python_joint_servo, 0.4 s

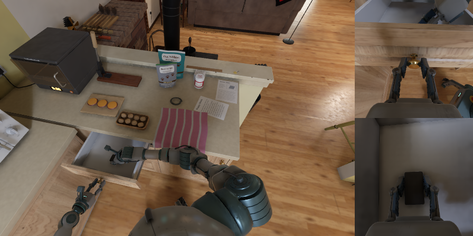R joints 43 4 -68 63 -148 42 14, 569 102 783, 47 44 -77, 70 -72 1, 44. L joints 4 48 -37 95 94 -15 121, 470 218 797, 65 -60 -47, -69 -73 -1, 33. Torso joints 441. Base. Head -31 54. Camera 54 -35 1735, 50 -30 -81, -51 -86 0
right.servo_j([0.754, 0.078, -1.191, 1.103, -2.588, 0.732, 0.240])
right.gripper.move(0.044)
left.servo_j([0.074, 0.830, -0.639, 1.656, 1.642, -0.262, 2.117])
left.gripper.move(0.033)
torso.move(0.441)
base.move(0.000, 0.000, 0.000)
head.move(-0.535, 0.948)

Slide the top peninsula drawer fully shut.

right.servo_j([0.756, 0.077, -1.192, 1.101, -2.586, 0.733, 0.239])
right.gripper.move(0.063)
left.servo_j([0.073, 0.831, -0.632, 1.655, 1.654, -0.268, 2.106])
left.gripper.move(0.024)
head.move(-0.535, 0.946)
